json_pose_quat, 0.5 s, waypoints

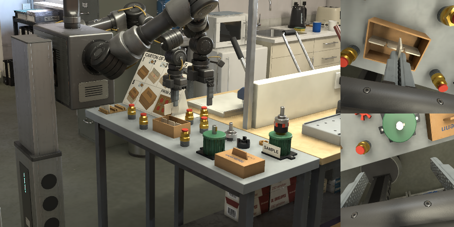R 420 -320 231, 0 0 -100, 0 -100 0, 110. L 504 -25 131, -1 1 -100, 19 -98 -1, 2. Base. Camera -751 -1868 754, 53 80 -29, 83 -55 1
{"right": {"position": [0.420, -0.320, 0.231], "rotation": [0.000, 1.000, 0.000, 0.000], "gripper": 0.110}, "left": {"position": [0.504, -0.025, 0.131], "rotation": [0.004, -0.995, -0.096, 0.003], "gripper": 0.002}, "base": [0.000, 0.000, 0.000]}

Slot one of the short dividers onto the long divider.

{"left": {"position": [0.509, -0.048, 0.106], "rotation": [0.002, -0.998, -0.061, 0.000], "gripper": 0.000}, "base": [0.000, 0.000, -0.001]}
